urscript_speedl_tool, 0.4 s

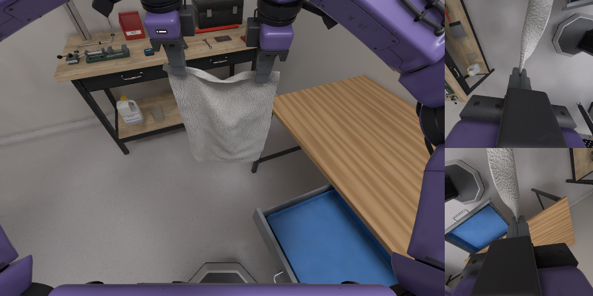R 89 220 383, 0 98 21, -1 -21 98, 5. L -94 203 382, 1 98 21, 1 21 -98, 4. Base. Head 0 52. Camera 1488, 0 79 62, 100 0 0

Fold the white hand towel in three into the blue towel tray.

speedl(in_tool([0.000, 0.000, 0.000, 0.00, 0.00, 0.00]), a=5) # right
rq_move(255) # right
speedl(in_tool([0.000, 0.000, 0.000, 0.00, 0.00, 0.00]), a=5) # left
rq_move(255) # left
set_base([0.000, 0.000, 0.546])
set_head([0.00, 0.00])
